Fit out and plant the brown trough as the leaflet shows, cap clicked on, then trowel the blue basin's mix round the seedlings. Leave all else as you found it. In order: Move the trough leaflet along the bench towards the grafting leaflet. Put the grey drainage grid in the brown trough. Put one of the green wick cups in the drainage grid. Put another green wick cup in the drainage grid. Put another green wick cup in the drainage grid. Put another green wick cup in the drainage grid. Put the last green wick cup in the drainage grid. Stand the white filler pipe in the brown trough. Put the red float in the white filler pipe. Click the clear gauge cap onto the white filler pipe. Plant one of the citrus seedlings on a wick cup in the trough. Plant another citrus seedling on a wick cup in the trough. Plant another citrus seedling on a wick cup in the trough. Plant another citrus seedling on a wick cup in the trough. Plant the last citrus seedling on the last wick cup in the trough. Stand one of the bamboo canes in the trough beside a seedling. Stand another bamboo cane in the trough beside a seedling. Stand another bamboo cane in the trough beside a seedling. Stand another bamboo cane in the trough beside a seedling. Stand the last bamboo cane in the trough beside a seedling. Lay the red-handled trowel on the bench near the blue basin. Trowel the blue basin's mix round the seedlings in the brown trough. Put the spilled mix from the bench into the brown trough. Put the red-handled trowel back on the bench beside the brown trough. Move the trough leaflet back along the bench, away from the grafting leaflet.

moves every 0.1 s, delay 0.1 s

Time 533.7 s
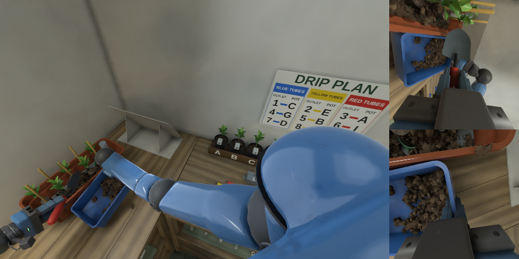C543 R404689373492596527548480586008e475623313 L370659324546532583515405528022e411643231

L503501491502511514500
L503502491502511515500
L503502491502511515500
L502503490501511514500
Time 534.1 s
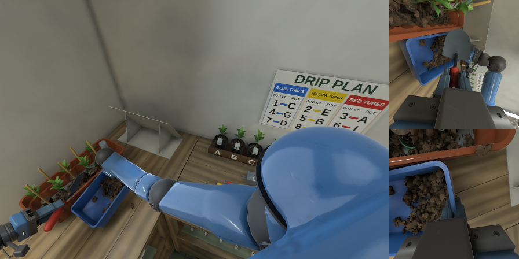C543 R404689373492596527548480586008e475623313 L371660320552541575541411520022e408642233

L502503490501511514500
L503504491502512514500
L503505491502512514500
L502505491501511514500
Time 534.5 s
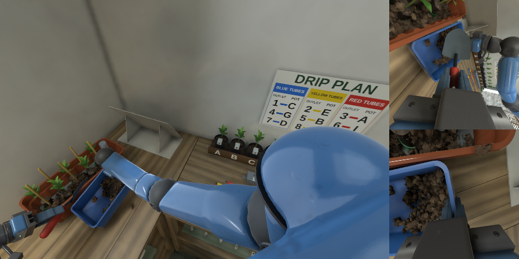C543 R404689373492596527548480586008e475623313 L372662316554551567562422509022e407641234

L501505490501511514500
L501507490502511515500
L502508490502511515500
L502509490501511514500
